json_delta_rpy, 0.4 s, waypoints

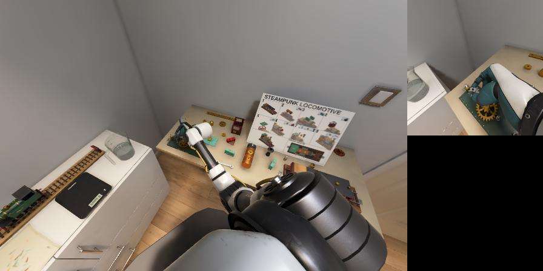R 593 -223 82, 36 61 -70, 86 -52 0, 3, tips 15 34 124, 16 59 125, 7 45 63, -10 42 56, -22 42 51. Base. Head -34 48. Camera 58 -48 677, 55 -38 -75, -57 -82 0

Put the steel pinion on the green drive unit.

{"arm": {"position": {"x": 0.2, "y": 0.7, "z": -9.6}, "rotation": {"roll": -0.3, "pitch": 0.3, "yaw": -0.7}, "grip": 0.00, "thumb": {"thumb_x": 1.1, "thumb_y": 8.3, "thumb_z": -2.9}, "index": {"index_x": 1.4, "index_y": -8.3, "index_z": -2.7}, "middle": {"middle_x": 0.0, "middle_y": 0.0, "middle_z": -0.1}, "ring": {"ring_x": 0.0, "ring_y": 1.0, "ring_z": 0.0}, "little": {"little_x": 0.5, "little_y": -0.4, "little_z": 0.3}}, "base": {"forward": -0.1, "left": 0.2, "turn_left": 0.1}, "head": {"pan": 0.4, "tilt": -0.1}}
